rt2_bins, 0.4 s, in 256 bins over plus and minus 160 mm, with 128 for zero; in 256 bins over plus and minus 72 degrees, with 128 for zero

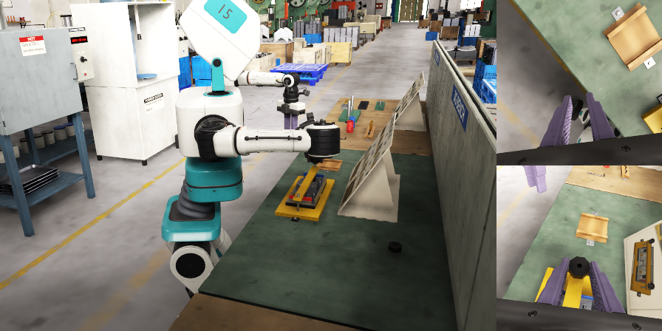R 432 120 108, 25 70 -67, 94 -34 0, 36. L 378 372 117, 0 0 -100, 58 -81 0, 26. Base. Camera 82 -1355 668, 5 93 -36, 100 -7 -3

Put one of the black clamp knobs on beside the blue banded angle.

0 128 128 126 128 128 122 202 128 128 128 128 128 128 203 128 128 128
